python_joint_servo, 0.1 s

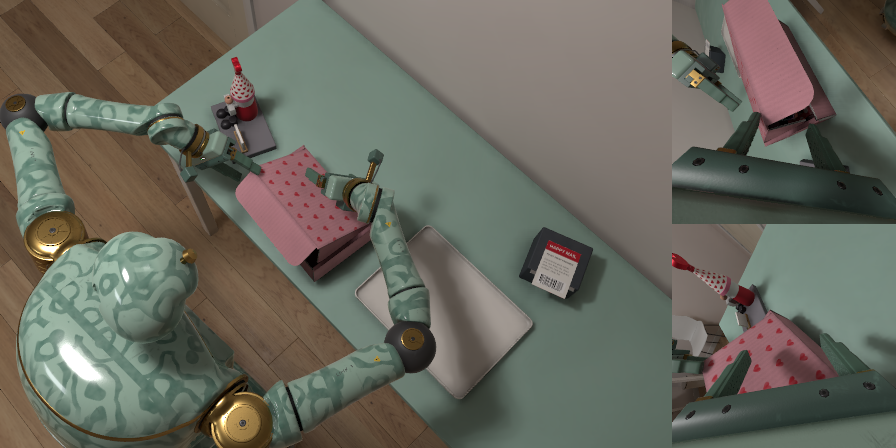R joints 100 27 -93 85 -83 46 -2, 606 21 131, 19 73 -66, 66 -59 -47, 96. L joints 91 70 -81 128 -103 52 -109, 481 165 146, 34 -64 -69, -34 60 -73, 64. Torso joints 230. Base. Camera 122 -410 1439, 29 25 -93, 67 -75 1
right.servo_j([1.748, 0.476, -1.629, 1.485, -1.447, 0.802, -0.031])
right.gripper.move(0.096)
left.servo_j([1.595, 1.225, -1.411, 2.237, -1.805, 0.908, -1.896])
left.gripper.move(0.064)
torso.move(0.230)
base.move(0.000, 0.000, 0.000)

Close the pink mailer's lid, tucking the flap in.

right.servo_j([1.685, 0.381, -1.627, 1.394, -1.439, 0.765, -0.011])
left.servo_j([1.594, 1.224, -1.412, 2.236, -1.805, 0.908, -1.898])
